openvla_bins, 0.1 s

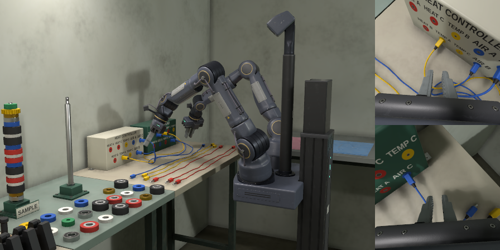R 5 58 2503, -26 79 56, 86 -8 51, 17. L -193 85 2106, -50 86 8, -10 -15 98, 17. Base. Camera 526, 0 -99 -16

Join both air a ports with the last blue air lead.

135 128 129 128 148 131 55 125 134 110 128 107 125 55 128 128 128
